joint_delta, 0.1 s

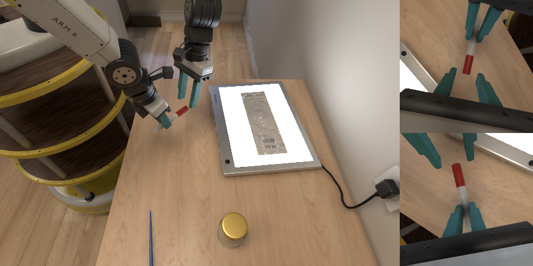R joints -22 59 15 108 -34 14 -28, 481 198 117, 0 26 -97, 100 0 0, 16. L joints 71 61 58 117 -66 48 -64, 481 296 148, 0 -26 -97, -100 0 0, 44. Camera 876 -18 646, -44 40 -80, 69 72 -1

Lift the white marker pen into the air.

R500500500500500500500484 L481508482506481482525500
